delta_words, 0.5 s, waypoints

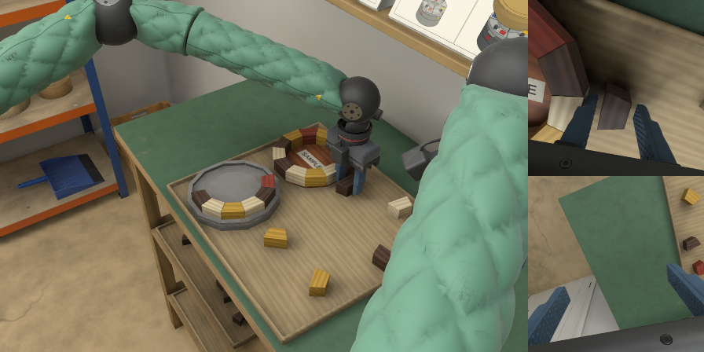R 221 486 438, 0 100 0, -42 0 91, 110. L 154 790 881, -1 100 0, 60 0 -80, 42. Camera 823, -2 66 75, 100 4 0

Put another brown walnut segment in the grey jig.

R right 0 L right 0 tipaway 0 close 42
